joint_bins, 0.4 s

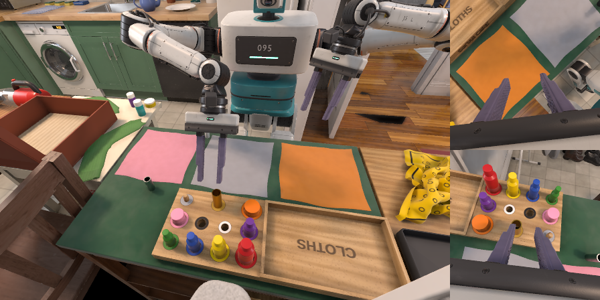R joints 113 26 -110 99 -105 66 75, 597 -87 122, 57 3 -82, 6 -100 0, 39. L joints 122 65 -88 139 109 -85 42, 332 181 178, 28 -19 -94, -56 -83 0, 62. Torso joints 205. Base. Camera 913 46 553, -69 -19 -70, -22 97 -5

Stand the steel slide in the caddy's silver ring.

139 173 119 156 126 127 117 78 128 128 128 128 128 128 128 124 128 128 128 128
